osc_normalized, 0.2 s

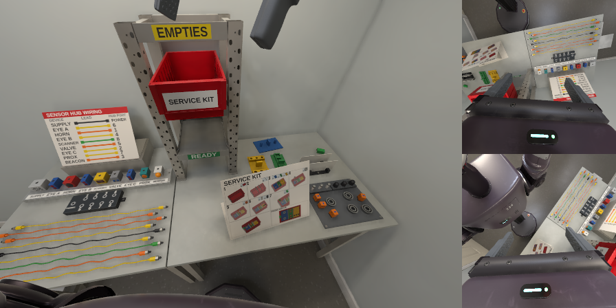R 313 49 777, -34 34 -88, 58 81 9, 110. L 377 471 821, 0 0 -100, 0 100 0, 110. Base. Head 6 45. Camera 136 11 785, 70 7 -71, 11 -99 0

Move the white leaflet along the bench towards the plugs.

[0.132, -0.056, 0.009, 0.112, 0.405, -0.488, -1.00, 0.000, 0.000, 0.000, 0.000, 0.000, 0.000, -1.00, 0.000, 0.000, 0.000, 0.000, 0.000]
